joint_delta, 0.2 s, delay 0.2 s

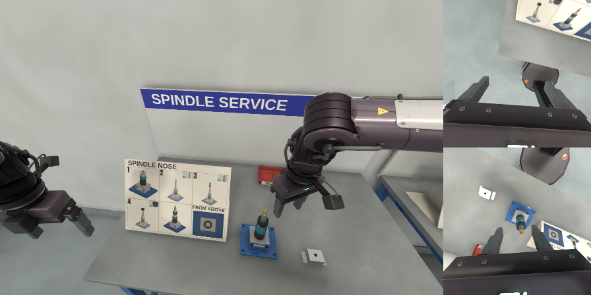R joints 133 45 -122 122 -75 25 142, 411 -188 305, 1 0 -100, -34 94 0, 56. L joints 0 131 0 127 -62 31 135, 361 363 314, 0 0 -100, 0 -100 0, 110. Torso joints 843. Base. Camera 141 -2 718, 80 -3 -60, -3 -100 0

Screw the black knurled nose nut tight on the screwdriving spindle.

R554513471529505529504500 L497501502499501500501500
